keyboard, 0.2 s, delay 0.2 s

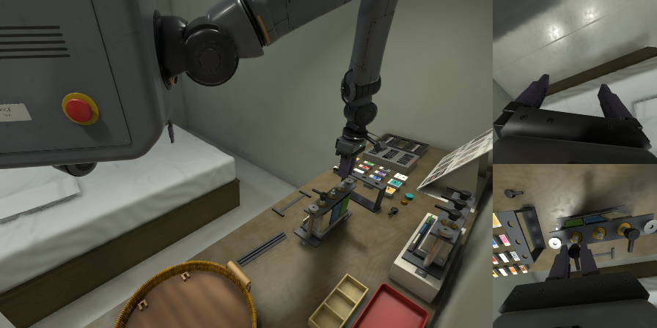R 325 425 660, 0 100 0, -75 0 -66, 22. L -376 419 917, 0 100 0, -99 0 -13, 94. Base. Camera 1423, -1 51 86, 100 1 0

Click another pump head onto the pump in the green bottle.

R> f7 s1 x22
